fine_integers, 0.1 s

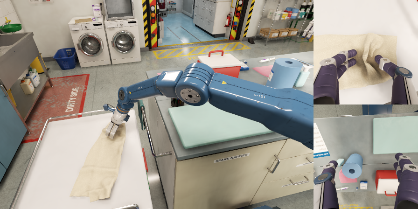R 547 -226 422, 0 0 -100, 0 100 0, 126, tips 0 -75 146, 12 74 147, -12 74 147. L 527 772 58, 11 43 -90, 89 -45 -10, 41, tips 0 29 146, 12 -28 147, -12 -29 146. Camera -136 678 676, 79 -15 -59, -21 -98 -3
54694,-22550,42199,-1,-31386,-2,12610,0,-7488,14559,1152,7362,14674,-1151,7362,14674,52658,77175,5752,-23871,-14316,-4628,4076,0,2915,14589,1151,-2814,14712,-1152,-2929,14642

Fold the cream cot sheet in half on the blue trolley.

54669,-22522,42228,-1,-31400,0,12610,0,-7487,14560,1151,7360,14675,-1152,7360,14675,53085,76937,5713,-23856,-14361,-4397,4661,0,3295,14536,1152,-3117,14694,-1152,-3069,14632
